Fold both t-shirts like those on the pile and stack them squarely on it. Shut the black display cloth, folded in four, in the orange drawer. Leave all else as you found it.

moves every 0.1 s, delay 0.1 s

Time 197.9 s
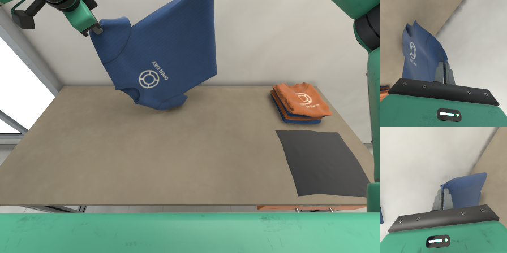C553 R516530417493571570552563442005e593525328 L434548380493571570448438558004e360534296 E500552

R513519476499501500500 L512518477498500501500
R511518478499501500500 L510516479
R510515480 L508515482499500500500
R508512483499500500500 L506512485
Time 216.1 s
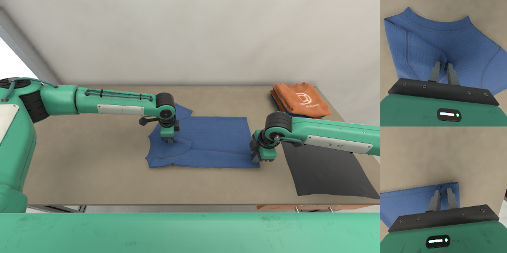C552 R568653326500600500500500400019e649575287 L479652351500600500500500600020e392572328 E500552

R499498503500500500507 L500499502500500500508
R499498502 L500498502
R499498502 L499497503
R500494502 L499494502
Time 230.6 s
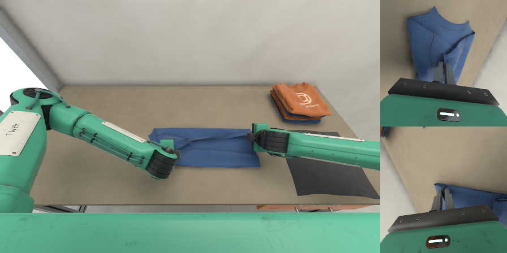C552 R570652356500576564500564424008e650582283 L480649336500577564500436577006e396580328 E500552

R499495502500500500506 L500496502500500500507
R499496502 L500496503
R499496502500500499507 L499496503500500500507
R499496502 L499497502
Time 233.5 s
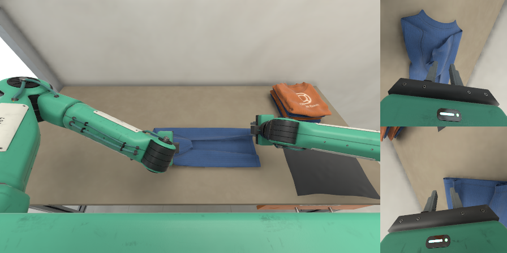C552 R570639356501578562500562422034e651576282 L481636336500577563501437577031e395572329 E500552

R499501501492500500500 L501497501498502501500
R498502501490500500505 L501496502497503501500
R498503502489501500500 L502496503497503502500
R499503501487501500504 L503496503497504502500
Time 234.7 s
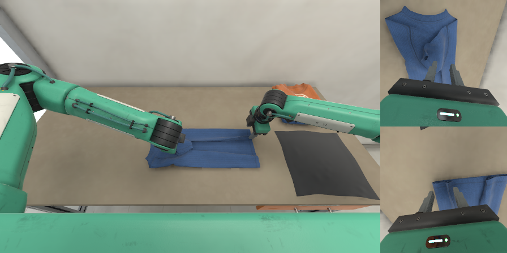C552 R570647357500599517500517401051e644574295 L486634342501586551522450584034e397564331 E500552

R499511498491500500500 L507497505496505503500
R500509498491500500500 L508498505496506503500
R499505497493500500500 L508498505496506503500
R499502496495500500500 L508498505495505503500
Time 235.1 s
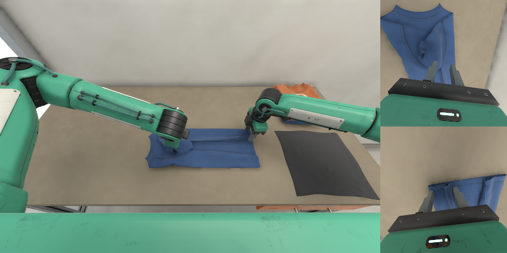C552 R570652356500600503500503400051e641576298 L490633344501589546531456584034e400561332 E500552

R499501493 L508498505495506503500
R500500490 L509499505496507503500
R500500486 L510500506496509503500
R500500484 L511500507495510503500
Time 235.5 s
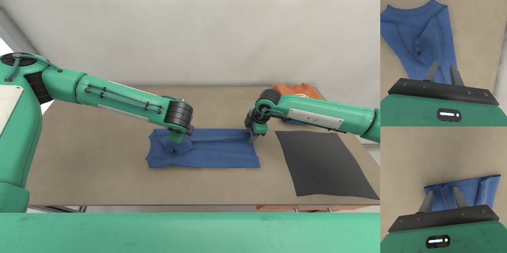C553 R570653353500600500500500400051e641577298 L494633347501592540541464584034e403559333 E500552

R499500483 L511500507495511503500
R499499483 L512500507495511503500
R499499483 L513501507495511503500
R500499484 L514500507495510502500
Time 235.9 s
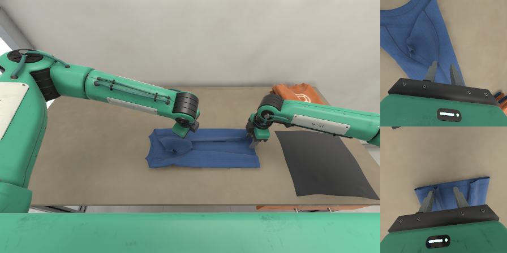C552 R570653346500600500500500400051e644577295 L499634350502595532555472579034e407558335 E500552

R499498486500496500500 L514500507496510502500
R498496488500491500497 L514500508496511502503
R498494489500488500500 L515501508495511503500
R497491490500488500500 L516501507495511503500
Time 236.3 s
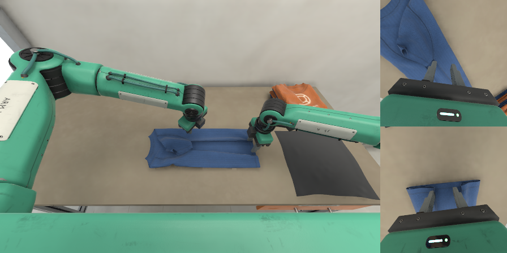C552 R569652341500600500508500400048e645576292 L505634354503597525568479570037e412558336 E500552

R497489490500487499500 L516501506495511502500
R496487490500487499500 L516501506495511502500e519500503
R495488491500487500500e501495501 L516501505496511503500
R495488491500487500497e500492502 L517500505496511503500
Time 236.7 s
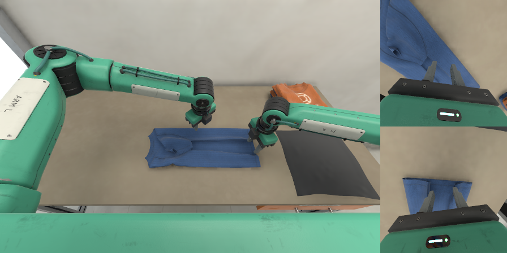C552 R568646337500600500526500403048e647573291 L512633357502598518579488560037e420556338 E500552

R495489492500487500500e500490502 L517499504496510502500
R495493491500486500497 L516502503495510502500
R496495492500486500500 L516501503496510502500
R496497492500485500500 L517502502498509501500
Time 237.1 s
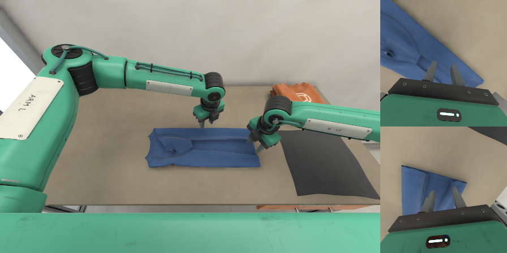C552 R567643335500600500542500409044e647571292 L519634359501599512587494549037e429557339 E500552

R496499493500484500500 L518502501499508500500
R495499493500484500500 L518501502499508500500
R495499493500484500497 L518502502498507500500
R496499493500484499500 L519503502498507500500
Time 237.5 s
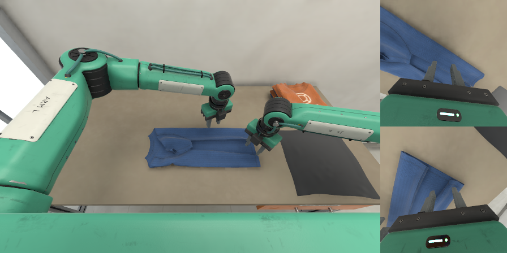C552 R565643331500600500564500423041e647571291 L527635360500600508593496537037e436559339 E500552

R496499493500484499500 L519504502499507500500
R495499493500484500500 L519504502499508500500
R495499494500484500500 L520504501499508500500
R496500494500483500500 L520504501499508500500
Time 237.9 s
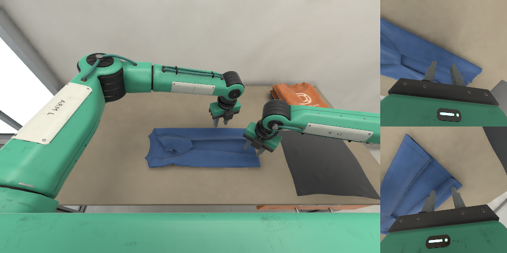C553 R563643329500600500580500440041e646571292 L536638361501600505596498527037e445562339 E500552

R496500494500483500500 L521505500499507500500
R495500494500484500497 L521505501499507500500
R495500495500484500500 L521505501499507500500e526506495
R495500495500484500500 L521506500499508500500e526507494
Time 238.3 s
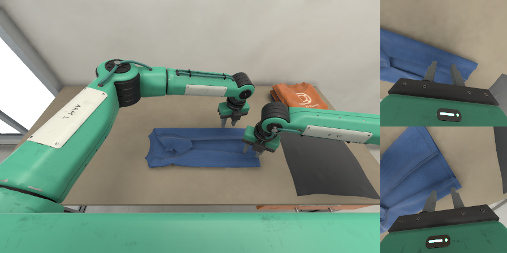C552 R562643327500600500592500461038e646571293 L545640362501600503599499516037e454566338 E500552

R495500495500484500500 L520506499499507500500e526507494
R495500495500485500500e498498504 L518505499499506500500
R495500495500486500500 L515503500499505500500
R496499496501488500500 L512502500499504500500
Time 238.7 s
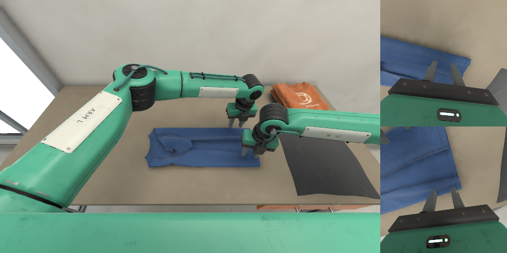C553 R560643325500600499598500481038e645571294 L552642362500600501600500507037e464567335 E500552

R497500497500491500500 L509503499500503500500
R497500498500493500500 L508502499500503500500
R497500498500494500500 L506501499500503500500
R498500498500495500500 L505500499
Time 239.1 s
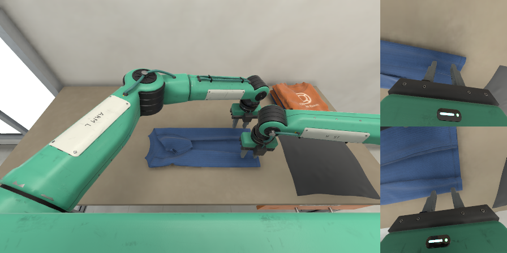C552 R559644324500600500600500496038e645570295 L557644362500600500600500501037e470570333 E500552

L503500499500501500500
hold
L499499499
hold
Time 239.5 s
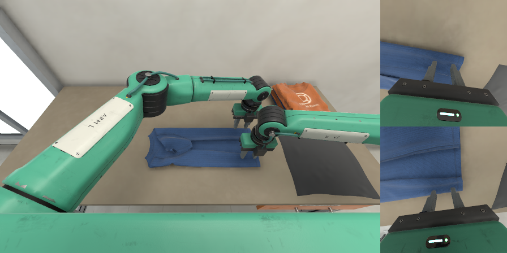C552 R559644324499600500600501500038e644570295 L559644362500600500600500500037e472570332 E500552

hold
hold
B500496500
B500486500
R500499499 B500475501
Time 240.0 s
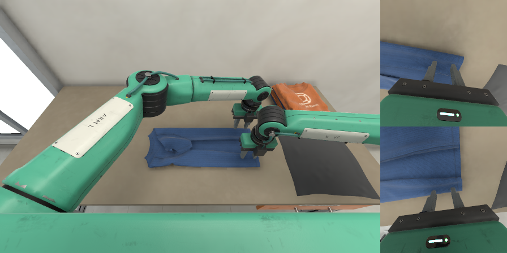C553 R559644324500600500600500500038e645571295 L559644362500600500600500500037e472570332 E500552

L502500498500500500500 B500474501
B500484500
L497498499
hold
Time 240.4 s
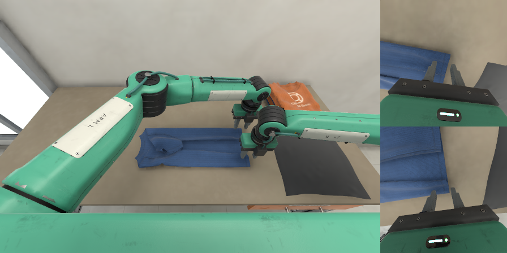C552 R558645324499600500600501499038e642570295 L558645362499600500600501500037e469570332 E500552

hold
hold
hold
hold
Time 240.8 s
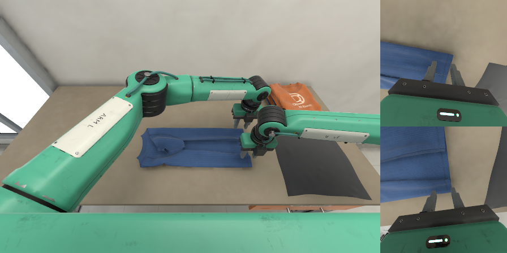C553 R559644324500600500600500500038e645570295 L559644362500600500600500500037e472570333 E500552

hold
hold
R498502499 L498502499
R499506498 L499506499
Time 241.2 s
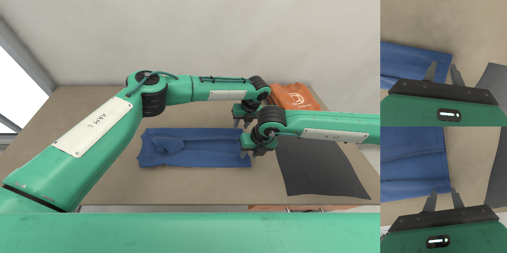C552 R559644324500600500600500500038e645571295 L559644362500600500600500500037e472570333 E500552

R499510497 L499509499
R498511498 L498510499
R497512498 L497511499
R496511498 L497511499
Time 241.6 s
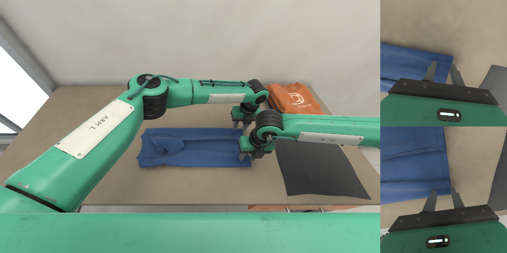C552 R558648324500600500600500500038e644572295 L558648362500600500600500500037e472572332 E500552

R497510497 L497510499
R498507497 L498508499
R499504498501500499497
L499500499
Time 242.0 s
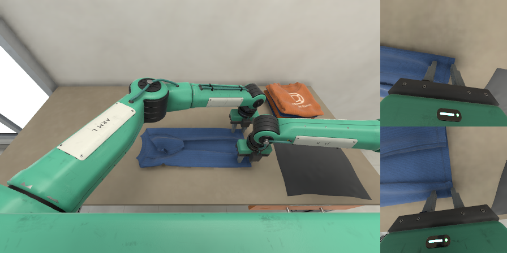C553 R558652323500600500600500500038e643575296 L558653362500600500600500500037e472575332 E500552

R499499499
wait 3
R499500499 L499500499
R499502499 L499503499
R499504499 L499505499
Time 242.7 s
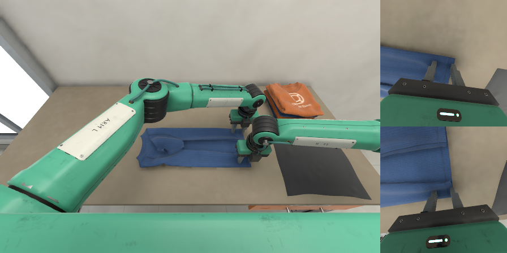C552 R558653323500600500600500500035e643575296 L558653362500600500600500500037e472576332 E500552

R499505499 L499505499
R499505499 L499504499
R499504500 L499503499
R500502500 L499502499
